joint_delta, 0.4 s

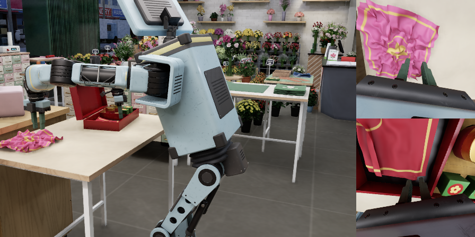R joints 95 42 -81 98 80 -95 22, 491 -230 47, -9 -6 -99, 54 -84 0, 19. L joints 118 26 -110 60 104 -78 -58, 634 243 89, -1 1 -100, -100 -1 1, 30. Torso joints 443. Base. Camera -511 1417 525, 36 -90 -25, -93 -37 2

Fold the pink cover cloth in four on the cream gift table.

R529480523528529465469500 B500500500
